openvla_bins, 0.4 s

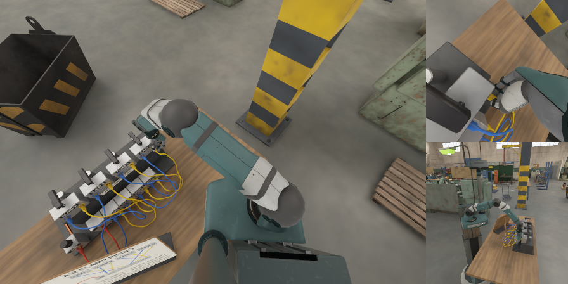R -323 38 889, -42 75 52, 59 -21 78, 6, tips 11 39 123, 22 60 125, 3 59 127. Base. Head 3 63. Camera 1812, 0 -45 -89

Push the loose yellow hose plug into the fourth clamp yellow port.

128 129 129 128 128 128 0 128 126 130 128 129 129 128 128 128 128 128 128 128 128
